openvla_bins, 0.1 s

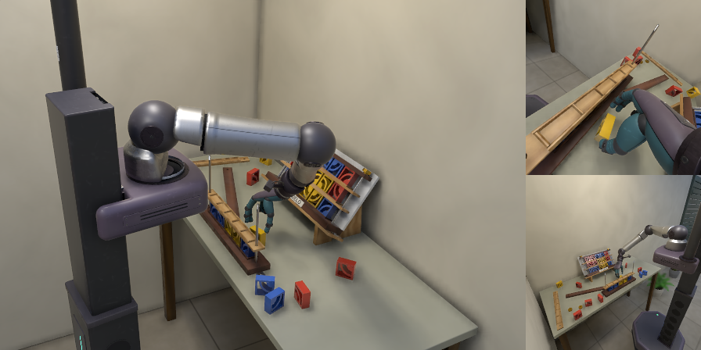R -15 151 1658, -20 93 30, -69 -35 64, 65, tips 15 7 124, 24 87 126, 6 87 126, -10 40 66, -21 40 59. Base. Camera 960, 4 -89 -45

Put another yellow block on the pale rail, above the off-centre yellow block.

127 131 130 128 128 128 173 128 128 128 128 128 128 128 128 128 128 128 128 128 128 128 128 128 128
